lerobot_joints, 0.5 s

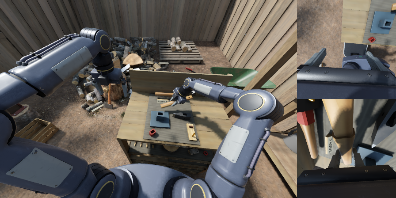R joints 6 43 18 77 -16 55 -97, 587 -118 99, 13 34 -93, -92 -31 -24, 31. L joints -18 6 1 81 -19 99 17, 389 217 344, 0 0 -100, 0 -100 0, 110. Torso joints 508. Base. Camera 54 9 664, 70 8 -71, 11 -99 0
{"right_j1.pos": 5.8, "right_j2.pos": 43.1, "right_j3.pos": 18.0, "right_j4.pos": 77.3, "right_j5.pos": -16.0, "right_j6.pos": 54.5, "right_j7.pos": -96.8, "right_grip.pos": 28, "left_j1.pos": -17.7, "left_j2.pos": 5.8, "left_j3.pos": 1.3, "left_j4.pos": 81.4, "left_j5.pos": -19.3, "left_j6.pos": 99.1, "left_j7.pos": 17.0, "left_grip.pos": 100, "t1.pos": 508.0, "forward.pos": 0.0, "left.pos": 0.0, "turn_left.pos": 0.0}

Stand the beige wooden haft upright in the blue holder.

{"right_j1.pos": -2.4, "right_j2.pos": 35.1, "right_j3.pos": 15.5, "right_j4.pos": 85.6, "right_j5.pos": -28.5, "right_j6.pos": 50.0, "right_j7.pos": -98.8, "right_grip.pos": 0, "left_j1.pos": -17.7, "left_j2.pos": 5.8, "left_j3.pos": 1.3, "left_j4.pos": 81.4, "left_j5.pos": -19.3, "left_j6.pos": 99.0, "left_j7.pos": 17.0, "left_grip.pos": 100, "t1.pos": 508.0, "forward.pos": -0.1, "left.pos": -0.1, "turn_left.pos": 0.0}
